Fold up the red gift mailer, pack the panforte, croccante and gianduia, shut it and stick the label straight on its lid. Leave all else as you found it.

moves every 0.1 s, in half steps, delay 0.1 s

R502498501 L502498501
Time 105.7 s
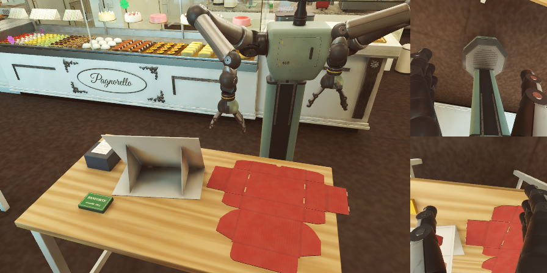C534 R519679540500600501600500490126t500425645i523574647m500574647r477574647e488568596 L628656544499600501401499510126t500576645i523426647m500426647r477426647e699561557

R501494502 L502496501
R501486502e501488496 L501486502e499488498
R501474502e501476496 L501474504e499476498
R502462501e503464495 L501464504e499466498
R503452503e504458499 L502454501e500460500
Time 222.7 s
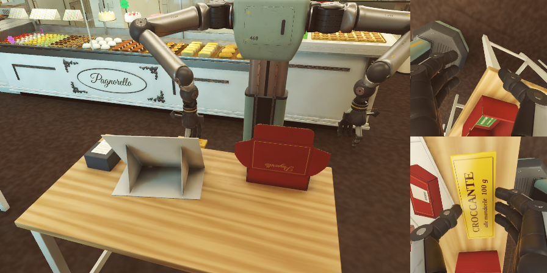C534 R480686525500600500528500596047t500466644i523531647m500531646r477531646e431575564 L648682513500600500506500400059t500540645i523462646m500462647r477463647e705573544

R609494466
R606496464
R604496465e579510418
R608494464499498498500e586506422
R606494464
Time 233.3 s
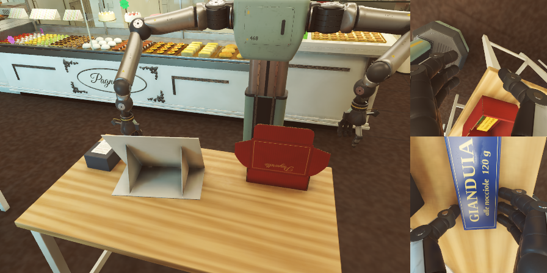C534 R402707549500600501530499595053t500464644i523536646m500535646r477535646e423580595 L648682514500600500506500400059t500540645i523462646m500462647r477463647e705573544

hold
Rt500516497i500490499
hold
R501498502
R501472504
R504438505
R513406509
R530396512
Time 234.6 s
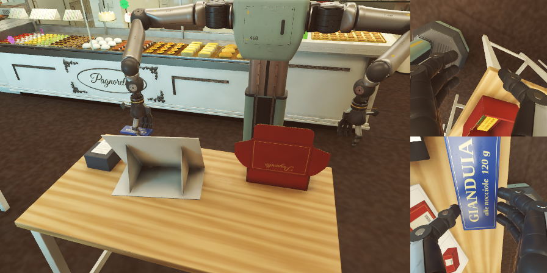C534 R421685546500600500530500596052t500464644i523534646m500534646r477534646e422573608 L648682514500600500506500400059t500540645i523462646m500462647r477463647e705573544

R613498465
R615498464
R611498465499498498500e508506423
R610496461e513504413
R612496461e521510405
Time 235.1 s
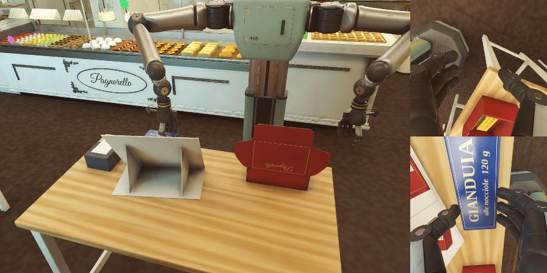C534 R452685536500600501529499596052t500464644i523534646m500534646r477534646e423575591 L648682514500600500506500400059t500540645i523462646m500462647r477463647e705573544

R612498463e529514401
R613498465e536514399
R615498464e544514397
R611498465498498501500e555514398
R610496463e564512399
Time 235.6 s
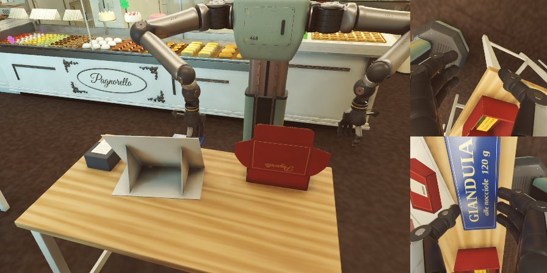C534 R483684525500600501528499596052t500464644i523534646m500534646r477534646e431578564 L648682514500600500506500400059t500540645i523462646m500462647r477463647e705573544

R610496463
R612498463
R613498465
R610496463499498498500e591508423
R611498465e602492424
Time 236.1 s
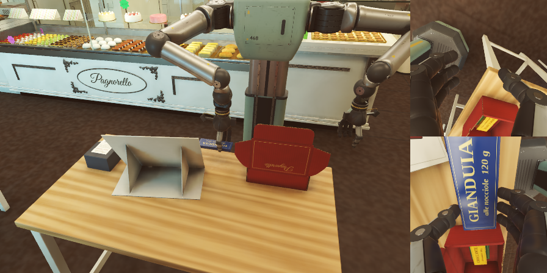C534 R517684513500600501528499596052t500464644i523534646m500534646r477534646e457583534 L648682514500600500506500400059t500540645i523462646m500462647r477463647e705573544

R608498464e607486431
R610496463
R611496465
R611496465
R611498465498498501500
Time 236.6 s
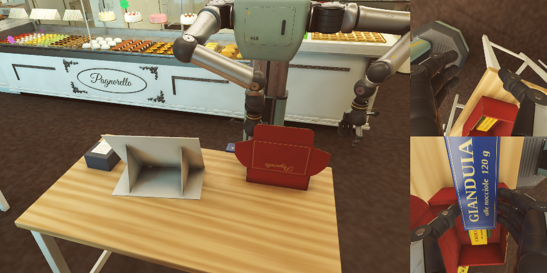C534 R544684504500600501527499596052t500464644i523534646m500534646r477534646e480582521 L648682514500600500506500400059t500540645i523462646m500462647r477463647e705573544

R610496463
R608496464
R603496467
R560496484
R518496497
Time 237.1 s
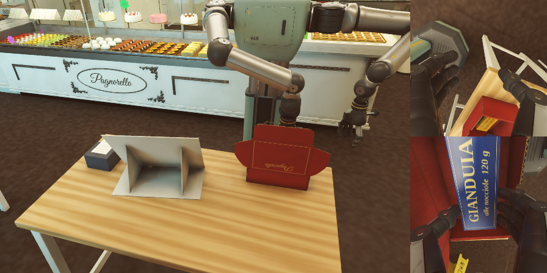C534 R575684493500600501526499597052t500464644i523534646m500534646r477534646e511585517 L648682514500600500506500400059t500540645i523462646m500462647r477463647e705573544

R496498501
hold
R497504503
R499530502
R499556502
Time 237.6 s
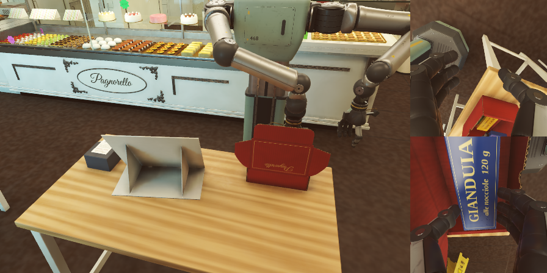C534 R577684493500600500526500597052t500464644i523534646m500534646r477534646e514585517 L648682514500600500506500400059t500540645i523462646m500462647r477463647e705573543

R499558502
R497542503
R497530503
R499524502
R499512502
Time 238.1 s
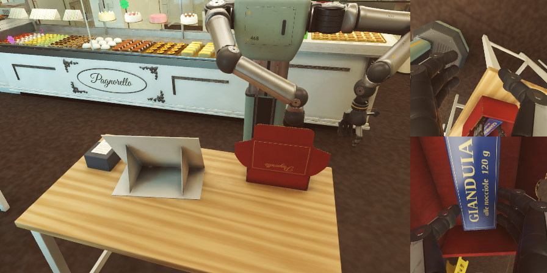C534 R577697493500600500526500597052t500464644i523534646m500534646r477534646e517593519 L648682514500600500506500400059t500540645i523462646m500462647r477463647e705573544

hold
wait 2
Rt500508499i500496500m500495500r500496500
Rt500499500i500499500m500499500r500499500
Ri500501500m500501500r500501500
hold
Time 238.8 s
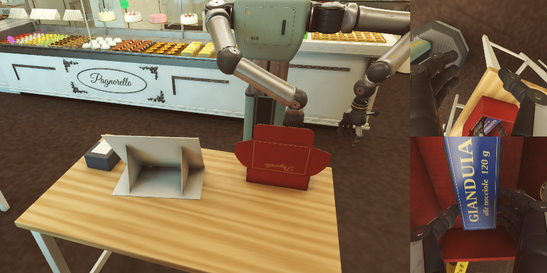C534 R577699493500600500526500597055t500462645i523535647m500535647r477534646e517593519 L648682514500600500506500400059t500540645i523462646m500462647r477463647e705573543

Rt500500499i500501500m500501500r500501500
Rt500499500i500501500m500501500r500501500
Rt500495500i500506500m500506500r500506500
Rt500492500i500507500m500508500r500508500
Rt500494500
hold
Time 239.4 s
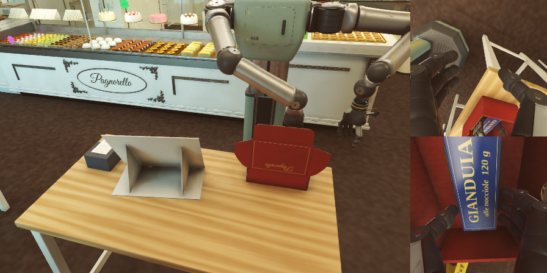C534 R577699493500600500526500597064t500458644i523540647m500540647r477540646e517594519 L648682514500600500506500400059t500540645i523462646m500462647r477463647e705573544

hold
Ri500501500
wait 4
R497498503
hold
R497498503
hold
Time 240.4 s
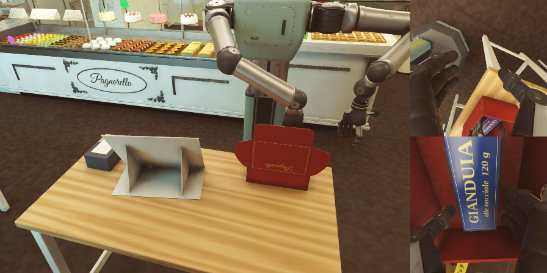C534 R577699493500600500526500597071t500455644i523543647m500543647r477543646e517594519 L648682514500600500506500400059t500540645i523462646m500462647r477463647e705573544

hold
R499450502 L463490477
R493406506e477440484 L428482451
R458410514502502499500 L413480439
R423440523502506499500e419452491 L413480441
R403464533500510500500e406456499 L414478443
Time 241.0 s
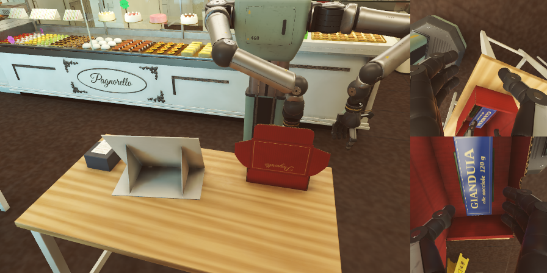C534 R573685494500600500527500596071t500455644i523543647m500544647r477543646e509584517 L636680505500600500506500400059t500540645i523462646m500462647r477463647e697573525

R393480540500512500500e397472510 L414478443
R389488543502512499500e395484519 L414478445499498498500
R391490541502512499500e399488526 L422480449
R390490539501510502500e399488534 L452488468500500500500
R392490538501510502500 L485494490
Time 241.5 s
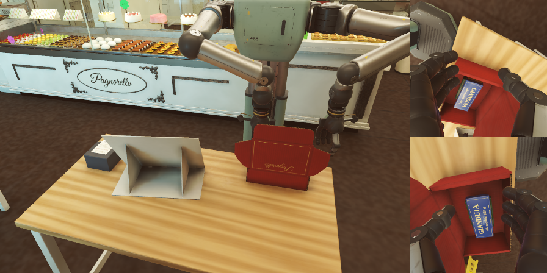C534 R542679504501600500538500593071t500455644i523543647m500544647r477543646e475576523 L611674487501600500506500400059t500540645i523462646m500462647r477463647e675570500

R393488540500512500500 L501498502
R393488540502512499500
R390490539502510499500
R388492539500510500500
R388490539501512502500e417482581
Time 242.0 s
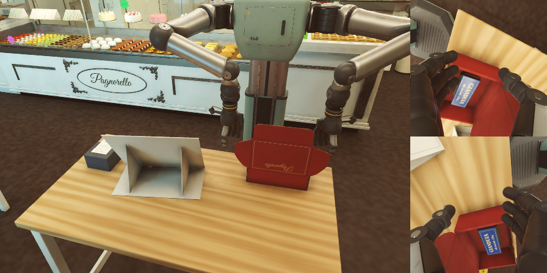C534 R512676515501600500547499588071t500455644i523543647m500544647r477543646e447573541 L611674487500600500506500400059t500540645i523462646m500462647r477463647e675570500

R392488538501512502500e426480585
R392490538501510502500e430482592
R390490539500510500500e438486600
R392488538500512500500
R400490536501510502500
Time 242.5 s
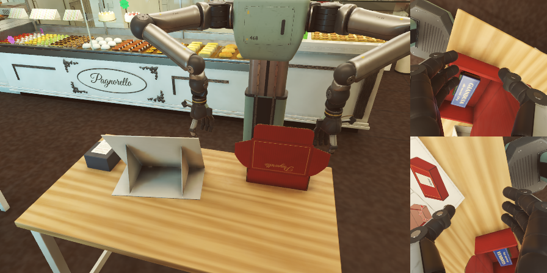C534 R482673524501600500556500583071t500455644i523543647m500544647r477543646e429569568 L610674487500600500506500400059t500540645i523462646m500462647r477463647e675570500

R439494525502506501500
hold
R500498500
hold
hold
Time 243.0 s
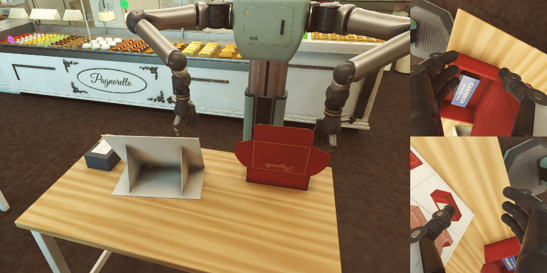C534 R471673528500600501559499581071t500455644i523543647m500544647r477543646e426568576 L610674487500600500506500400059t500540645i523462646m500462647r477463647e675570500

hold
hold
R502500501 L501496504
hold
hold
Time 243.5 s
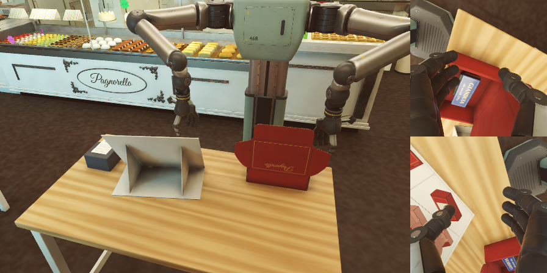C534 R471673528500600501559499581071t500455644i523543647m500544647r477543646e426568576 L610674487500600500506500400059t500540645i523462646m500462647r477463647e675570500

hold
B500501500
B497509500
B493522499
B488536499
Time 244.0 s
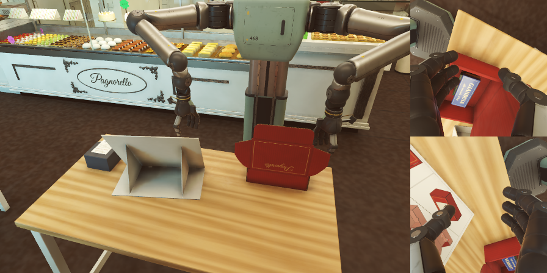C534 R472673528500600501559499581071t500455644i523543647m500544647r477543646e427568575 L611674487501600500506500400059t500540645i523462646m500462647r477463647e677570500

B485546499
B484551499
B484550498
B487542498
B491528499
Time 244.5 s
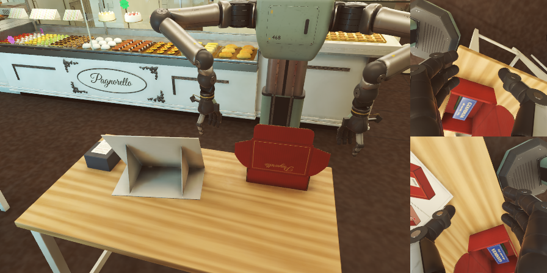C534 R499672529500600501560500580071t500455644i523543647m500544647r477543646e453568577 L638674488500600500506500400059t500540645i523462646m500462647r477463647e702570501

B496513500
hold
hold
hold
R507494502498500501500
